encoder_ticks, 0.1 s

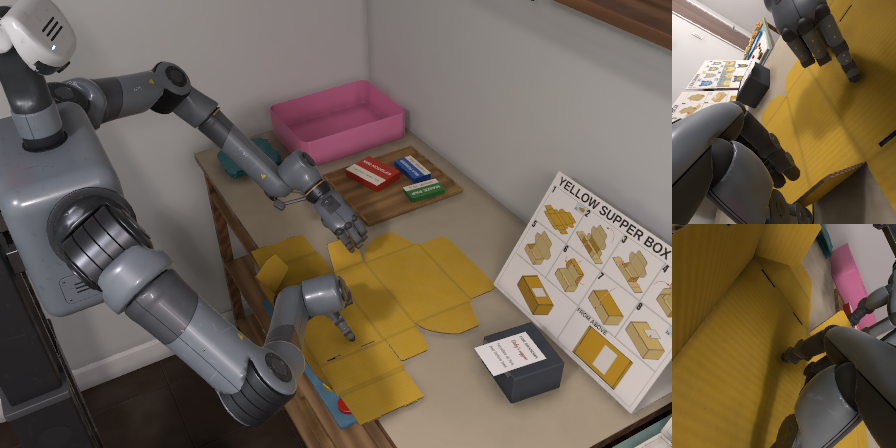R joints 26 45 -68 100 30 -28 -14, 507 -60 16, 37 -5 -93, 21 98 3, 73, tips 17 -14 121, 29 106 123, 6 44 75, -13 40 67. L joints 66 48 -109 75 18 18 28, 616 96 66, 37 -13 -92, -5 99 -16, 25, tips 17 -11 123, 24 -52 125, 6 -54 125, -13 -52 121. Torso joints 767. Base. Camera 38 -1065 1123, 34 72 -61, 88 -46 -6
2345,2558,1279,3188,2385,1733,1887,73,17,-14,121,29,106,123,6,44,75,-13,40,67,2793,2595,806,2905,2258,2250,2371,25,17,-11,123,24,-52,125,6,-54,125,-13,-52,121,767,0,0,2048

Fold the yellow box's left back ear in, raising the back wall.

2343,2546,1271,3157,2395,1757,1877,58,24,-8,122,30,112,120,6,44,75,-13,40,66,2854,2571,739,2907,2238,2219,2407,5,18,-32,121,23,-44,121,6,-52,123,-13,-48,121,766,0,0,2048
